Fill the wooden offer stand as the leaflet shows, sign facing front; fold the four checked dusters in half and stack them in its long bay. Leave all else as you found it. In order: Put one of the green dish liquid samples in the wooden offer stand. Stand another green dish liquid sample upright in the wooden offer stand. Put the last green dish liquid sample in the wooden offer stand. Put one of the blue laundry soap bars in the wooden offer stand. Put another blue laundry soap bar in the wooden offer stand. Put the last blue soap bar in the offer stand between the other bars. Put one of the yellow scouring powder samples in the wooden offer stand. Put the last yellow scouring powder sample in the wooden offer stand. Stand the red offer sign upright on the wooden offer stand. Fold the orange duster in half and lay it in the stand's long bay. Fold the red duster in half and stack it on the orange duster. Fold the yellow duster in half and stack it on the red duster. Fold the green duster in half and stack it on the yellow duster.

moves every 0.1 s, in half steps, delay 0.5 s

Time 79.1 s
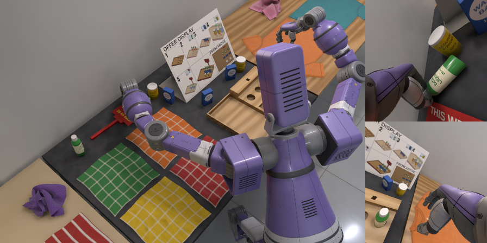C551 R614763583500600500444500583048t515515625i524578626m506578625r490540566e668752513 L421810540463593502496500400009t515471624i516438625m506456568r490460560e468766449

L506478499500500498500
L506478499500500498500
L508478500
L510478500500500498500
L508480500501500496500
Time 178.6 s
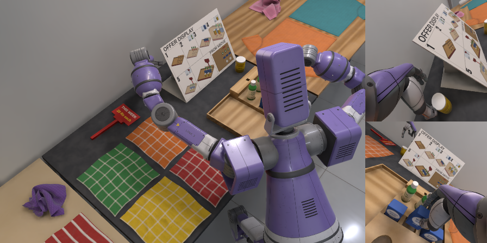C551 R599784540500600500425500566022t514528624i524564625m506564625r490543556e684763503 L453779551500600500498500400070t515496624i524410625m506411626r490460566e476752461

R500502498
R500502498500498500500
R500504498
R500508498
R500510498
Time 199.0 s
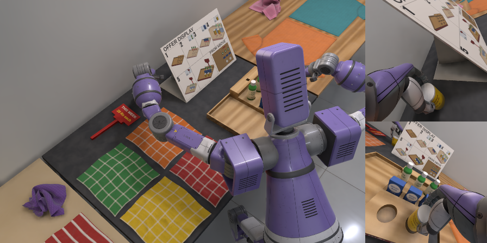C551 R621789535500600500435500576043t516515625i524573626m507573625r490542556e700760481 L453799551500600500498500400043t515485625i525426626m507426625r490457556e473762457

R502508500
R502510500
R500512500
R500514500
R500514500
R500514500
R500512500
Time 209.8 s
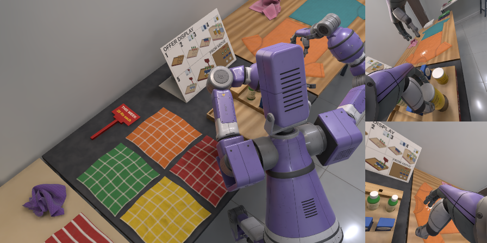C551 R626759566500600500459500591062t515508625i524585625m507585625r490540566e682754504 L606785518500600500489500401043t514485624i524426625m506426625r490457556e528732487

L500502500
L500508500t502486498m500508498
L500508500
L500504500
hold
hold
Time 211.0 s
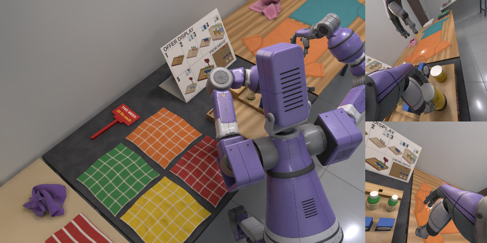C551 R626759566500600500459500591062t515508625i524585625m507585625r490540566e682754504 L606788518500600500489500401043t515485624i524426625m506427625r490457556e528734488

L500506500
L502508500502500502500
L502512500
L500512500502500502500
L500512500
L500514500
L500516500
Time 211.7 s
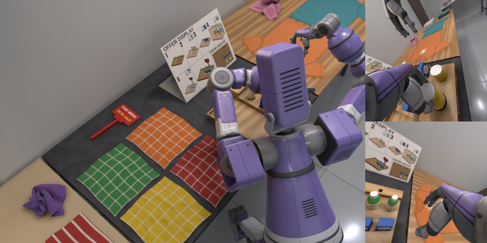C551 R626759566500600500459500591062t515508625i524585625m507585625r490540566e682754504 L607790519499600501490501401043t515485624i524426625m506427625r490457556e529734488

L500514500
L500512498e499518506
L500512498e498526508
L500510500e501522506
L500506500e499514504
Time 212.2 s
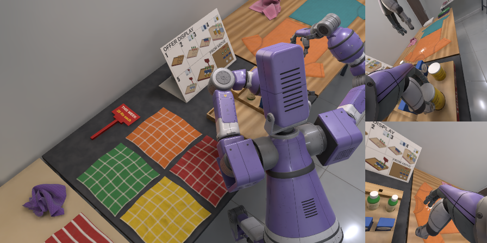C551 R626759566500600500459500591062t515508625i524585625m507585625r490540566e682754504 L607793519498600502490501401043t515485624i524426625m506427625r490457556e530735489

L500504500e500506502
hold
hold
hold
Lt500493499i499503500m500504499
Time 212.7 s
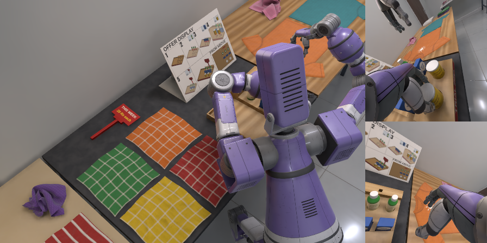C551 R626759566500600500459500591062t515508625i524585625m507585625r490540566e682754504 L607797519498600502490501401043t515485624i524426625m506427625r490457556e529740490

Lt500501500i500501500m500501500
Li500499500m500499500
Lt500501500i500498500m500498500
Lt500501500i500497500m500497500
Lt500502500i500497500m500497500
Lt500508500i500491500m500490500r500502504
Lt500506500r500501505
Lt500503500r500501505
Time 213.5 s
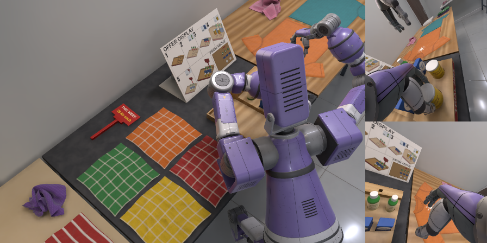C551 R626759566500600500459500591062t515508625i524585625m507585625r490540566e682754504 L607797519498600502489501401046t515486624i524426625m506426626r490457556e529741491

Lr500501505
Lt500499500r500501505
Lr500501504
hold
hold
L500498500
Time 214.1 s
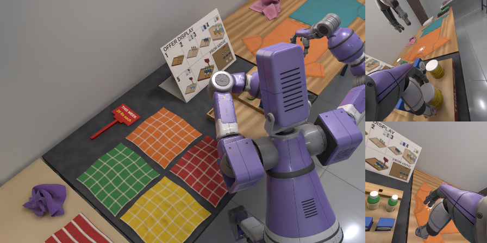C551 R626759566500600500459500591062t515508625i524585625m507585625r490540566e682754504 L607797519498600502489501401063t515493624i524416625m506415626r490458561e529741490

L500494500
L500488500
L500484498
L500478498
L500474498
L500472500
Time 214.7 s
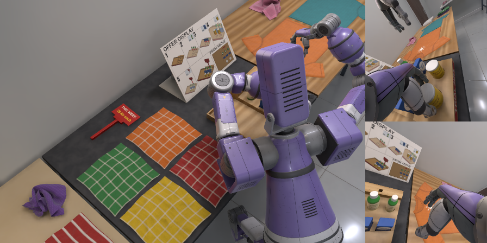C551 R626759566500600500459500591062t515508625i524585625m507585625r490540566e682754504 L607797519498600502489501401062t515492624i524415625m506415626r490460566e529741490

L500470500
L496470497
L495468497e491480492
L489468494500502500500e486470487
L484468490498504500500e480472486
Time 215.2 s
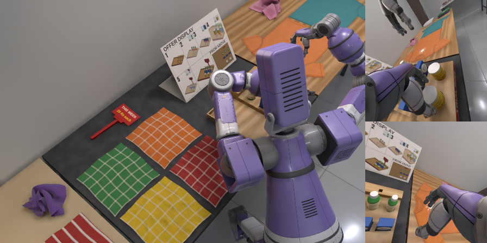C551 R626759566500600500459500591062t515508625i524585625m507585625r490540566e682754504 L607792518498600502489501401062t515492624i524415625m506415626r490460566e529739490

L476466487498504500500e470478486
L470464488498504498500e464486486
L468464485498506498500e459484483
L466466485e464488484
L464466484500504500500e462492484
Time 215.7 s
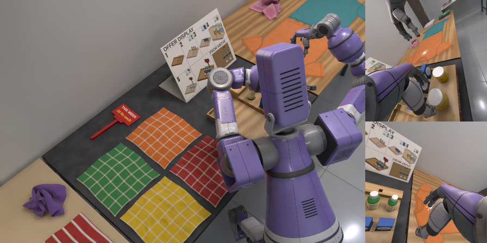C551 R626759566500600500459500591062t515508625i524585625m507585625r490540566e682754504 L605784517498600502489502401062t515492624i524415625m506415626r490460566e528734488

L462468484498506500500e459492481
L456470485498506500500
L451476488498506500500
L443480488500506500500
L437488489500504500500
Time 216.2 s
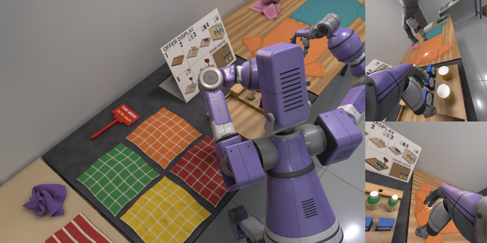C551 R626759566500600500459500591062t515508625i524585625m507585625r490540566e682754504 L597774513499600501485501401062t515492624i524415625m506415626r490460566e518729484

L431490490500504500500
L427492489498504500500
L429494489498506500500e436516456
L428494491500506502500
L426494491500504502500
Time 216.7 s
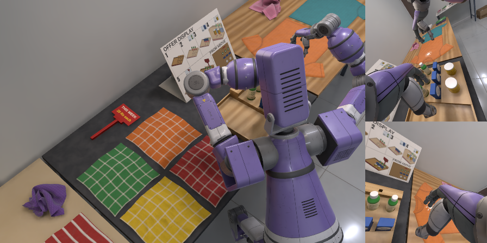C551 R626759566500600500459500591062t515508625i524585625m507585625r490540566e682754504 L587767510500600500480500402062t515492624i524415625m506414626r490460566e505728478

L426494491500504500500
L428494491500506500500
L426494491
L429494489500504502500
L426492491498506500500e463520441
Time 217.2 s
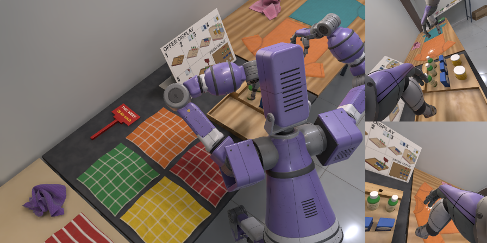C551 R626759566500600500459500591062t515508625i524585625m507585625r490540566e682754504 L565764507500600500475500403062t515492624i524415625m506414626r490460566e487733467

L426492491498506500500e466516438
L426494491500504500500
L431494490500504500500
L437494491500504500500
L444496495500504502500
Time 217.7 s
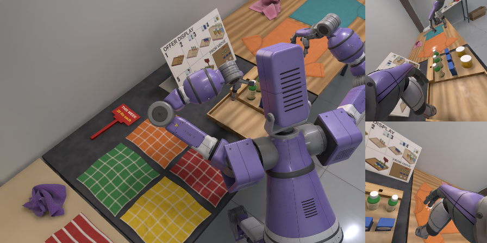C551 R626759566500600500459500591062t515508625i524585625m507585625r490540566e682754504 L547763504500600501471501404062t515492624i524415625m506414626r490460566e473741452

L454496495
L470498496500502500500
L482498498
L492498500
hold
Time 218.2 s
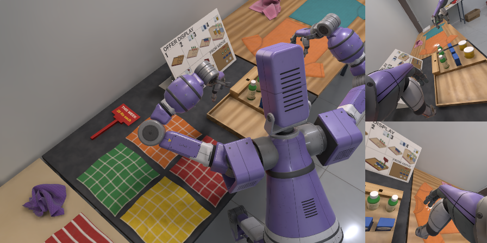C551 R626759566500600500459500591062t515508625i524585625m507585625r490540566e682754504 L528761502501600500466500406062t515492624i524415625m506414626r490460566e465746436

hold
L500500500
B499501506
B499504515
B499507526
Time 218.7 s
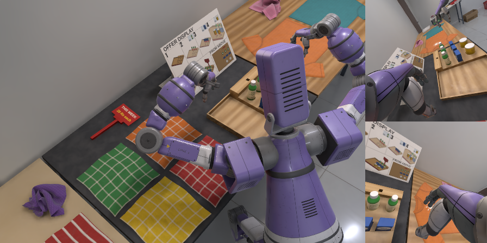C551 R626759566500600500459500591062t515508625i524585625m507585625r490540566e682754504 L518760500500600500464500407062t515492624i524415625m506414626r490460566e463749431

B499510537
B499512547
B499514555
B498516563
B498518568
B498519574
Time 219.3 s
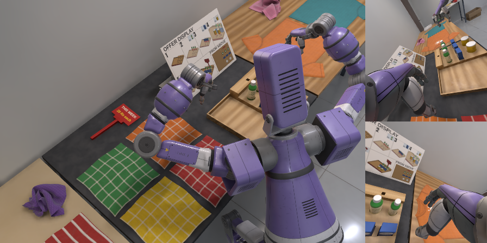C551 R618759566499600500456500590062t515508625i524585625m507585625r490540566e676754507 L513760496500600500468500405062t515492624i524415625m506414626r490460566e461749425

B498519576
B497519577
B497520579
B497520576
B498519572
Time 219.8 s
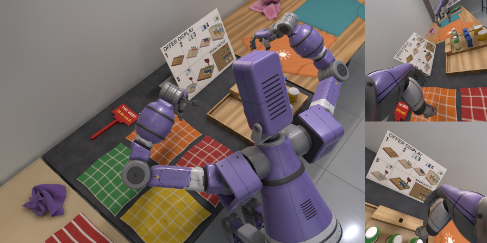C551 R575760564500600499437500578062t515508625i524585625m507585625r490540566e646754519 L489760474500600500490500401062t515492624i524415625m506414626r490460566e453749393

B498518569
B498516563
B498514555
B499512547
B499509537
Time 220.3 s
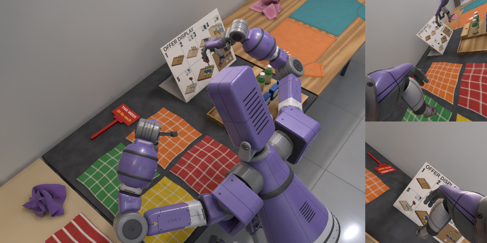C551 R521759547500600499417500556062t515508625i524585625m507585625r490540566e602754524 L464760435500600501519500402062t515492624i524415625m506414626r490460566e454749348

B499507527
R502500502 B500504516
B500501506
hold
hold
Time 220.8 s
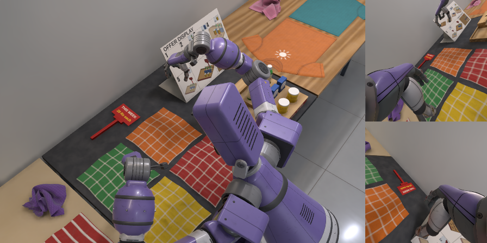C551 R484759523500600500407500536062t515508625i524585625m507585625r490540566e567754520 L454760401500600501541501409062t515492624i524415625m506414626r490460566e464749314

hold
hold
hold
hold
hold
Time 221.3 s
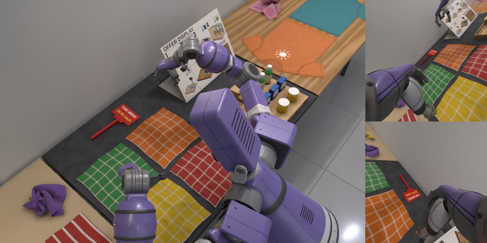C551 R476759517500600500405500531062t515508625i524585625m507585625r490540566e559754517 L453760393500600500546500411062t515492624i524415625m506414626r490460566e468749306

R498500498498500502500
R495500493495502503500
R490502488489504504500
R486504481485506505500
R481504472478508508500e502500500
R477502463471510510500e504498501
R474498458465512511500
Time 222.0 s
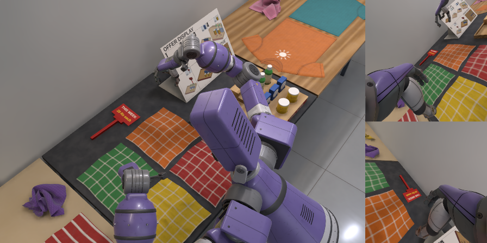C551 R476759517500600499405500531062t515508625i524585625m507585625r490540566e560754517 L453760393500600500546500411062t515492624i524415625m506414626r490460566e468749306

R472498449457512510500e496502499 Le500502500
R468494438449514510500e498500500
R466488430441516510500e498502500
R464480419433514509500e490504500
R463474413423516505500e488504500
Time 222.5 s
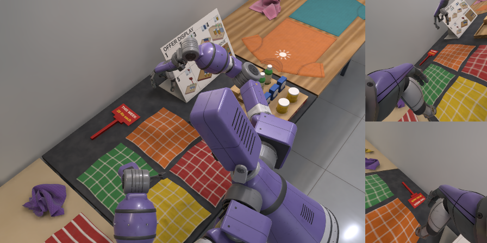C551 R471760509493598482407500537062t515508625i524585625m507585625r490540566e559754517 L453760393500600500546500411062t515492624i524415625m506414626r490460566e468748306

R463464413416518499500e490502498
R466450417407520493500e490500498
R468448426401520486500e486506499
R468450438394520478500e486510497
R467442454390520471500e490506498
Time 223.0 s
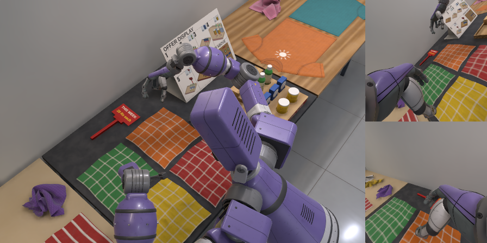C551 R462756490480576438412514546062t516508625i524585625m507585625r490540566e558755517 L453760393500600500546500411062t515492624i524415625m506414626r490460566e468748306

R465442470383520462500e488504498
R460460488381518453500e484510497
R454466503376518448500e486508497 Le500502502
R453480519375516444500e484506497
R449496530369516440500
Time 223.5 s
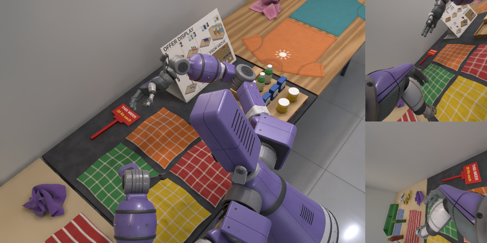C551 R452741467468505405424558529062t516508625i524585625m507585625r490540566e554757517 L453760393500600500546500411062t515492624i524415625m506414626r490460566e468749306

R445504538367516440500
R446514542369516444500
R450512543369520451500
R457512542374522458500
R464512535379522465500e468502489
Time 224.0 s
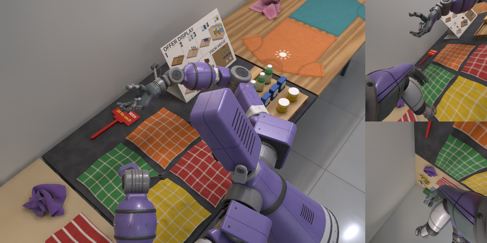C551 R439727467438438453457578453062t516508625i524585625m507585625r490540566e550758516 L453760393500600500546500411062t515492624i524415625m506414626r490460566e468748306

R474520527388524469500e466496487
R481528521390526469500e468500487
R490538516398526471500e472504488
R498548518404528472500e476500489
R507552524406534470500e480492490
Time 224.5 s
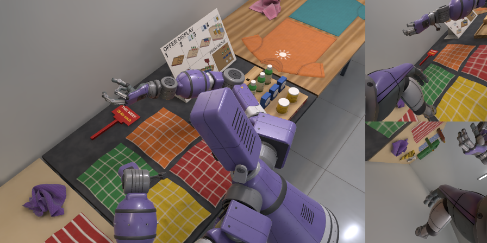C551 R424731481410473534466495406062t516508625i524585625m507585625r490540566e543760514 L453760393500600500546500411062t515492624i524415625m506414626r490460566e468748306

R520554531411538467500e487492493
R530552535419538467500e495490497
R537548536427538467500e502488500
R543542531435536468500e502486500
R543534521445532470500e502490500
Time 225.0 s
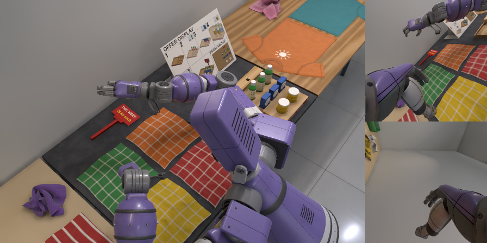C551 R420743488423544547437435458062t516508625i524585625m507585625r490540566e535760511 L453760393500600500546500411062t515492624i524415625m506414626r490460566e468748306

R542528515450530473500e502490500
R540522506458526475500e504488501
R538516504466522479500e502490500
R533512501471518482500e502490500
R527510497477514483500
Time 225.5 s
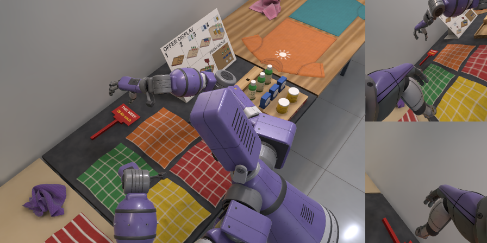C551 R428757494453586520417450525062t516508625i524585625m507585625r490540566e534757510 L453760393500600500546500411062t515492624i524415625m506414626r490460566e468748306

R521506498484510487500
R513504499489506492500
R506502499
hold
hold
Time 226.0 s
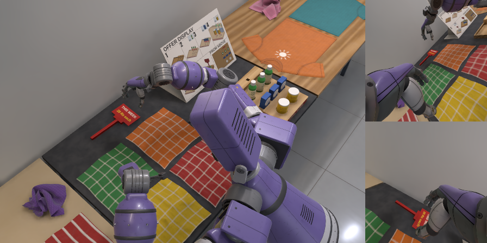C551 R441765496477597488422489561062t516508625i524585625m507585625r490540566e535755510 L453760393500600500546500411062t515492624i524415625m506414626r490460566e468748306

hold
Rt500499500i499502500m499497499
Rt500493501i497508501m499483492
Rt500486500i494515500m499467476
Rt500483499i494516499m500466460
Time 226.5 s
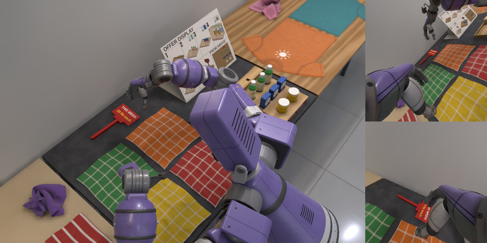C551 R445766495483597481425500566062t516508625i524585625m507585625r490540566e535754510 L453760393500600500546500411062t515492624i524415625m506414626r490460566e468748306

Rt500486498i494511498m500477460
Ri498505498
Ri498502499
Rm500499496
hold
Rt499508502i499491502
R498502502t500514502i500485502
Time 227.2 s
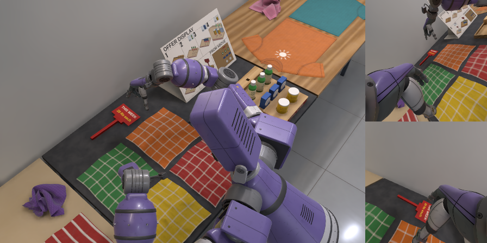C551 R445766495483597481425500566069t515491624i517604625m505546586r490540566e535754510 L453760393500600500546500411062t515492624i524415625m506414626r490460566e468748306

R493506503t500516501i500484501
R489512506498502502500t500511500i500488500
R484516509t500509500i500489500
R481522514497502504500t500511500i500488500
R476526516495502503500t500512500i500488500
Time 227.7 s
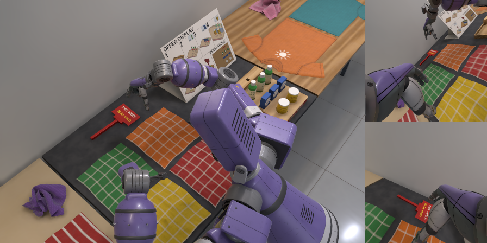C551 R444766495483597481425500566066t515491624i515601625m506543575r490540566e535754510 L453760393500600500546500411062t515492624i524415625m506414626r490460566e468748306

R474530517495502503500t500510500i500489500
R472528517497502505500t500509500i500495500
R472530519497502505500t500499500
R472528517497502504500t500504499i500493499m500500499r500500499
R472530517495502503500t500502500i500498500m500501500r500499500
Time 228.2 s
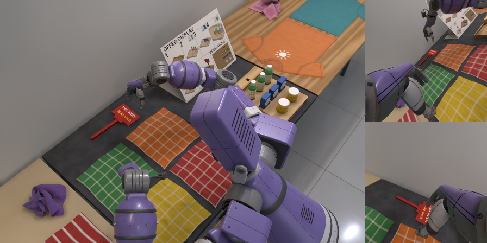C551 R441769497481596479425500566038t515509625i515581626m506543574r490540566e534756510 L453760393500600500546500411062t515492624i524415625m506414626r490460566e468748306

R472530517495502505500t500503500i500498500r500499500e491508496
R472530517497502505500t500507499i500495499m500500499r500500499
R472530517497502504500t500502500i500499500m500500501r500501500
R472530517497502504500i500502500
R472528517497502505500m500500501r500500501
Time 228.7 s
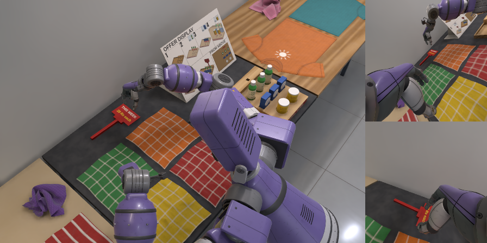C551 R432778502478594475427500568022t515519624i515569625m506543574r490540566e531761509 L453760393500600500546500411062t515492624i524415625m506414626r490460566e468748306

R474528517495502505500
R476528516495502503500
R477528514497502504500
R480526508
R484524507500502502500
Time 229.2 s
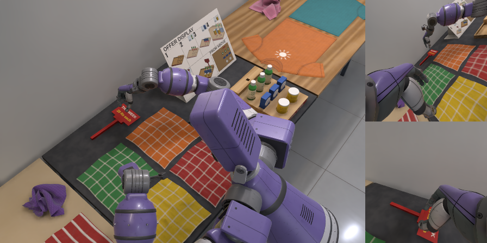C551 R425786507474592472428500569018t515523624i516569625m506543575r490540566e528764507 L453760393500600500546500411062t515492624i524415625m506414626r490460566e468748306

R487522503
R489522504
R491522502
R492520500
R492520500
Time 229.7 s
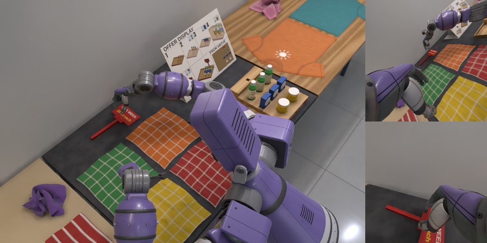C551 R419793510471591470429500570019t515523625i516570625m506543574r490540566e524767504 L453760393500600500546500411062t515492624i524415625m506414626r490460566e468748306

R492520500
R492520500
R492518500
R491518502
R494516501
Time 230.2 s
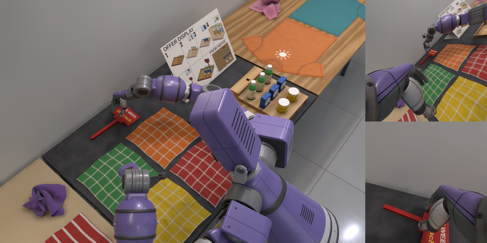C551 R416799510470591470429500570019t515523625i516570625m506543574r490540566e522770502 L453760393500600500546500411062t515492624i524415625m506414626r490460566e468749306

R496512501
R498508502
R498504500
hold
hold
